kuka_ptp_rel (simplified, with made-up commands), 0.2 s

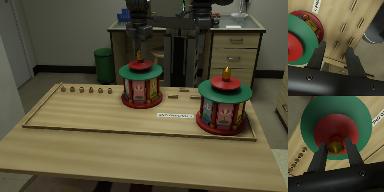R joints 124 -11 -131 81 -47 40 -152, 548 14 218, 0 0 -100, 39 92 0, 36. L joints 126 31 -119 107 -72 26 98, 508 249 258, 0 0 -100, -91 -43 0, 40. Torso joints 694. Base. Camera 1472 455 595, -79 -37 -49, -40 91 -4

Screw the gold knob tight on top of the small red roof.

R: PTP_REL {A1 0.17, A2 -0.20, A3 -0.74, A4 -0.04, A5 0.97, A6 0.31, A7 -3.18}
L: PTP_REL {A1 -0.07, A2 -0.12, A3 -0.03, A4 -0.18, A5 0.00, A6 0.03, A7 -0.07}
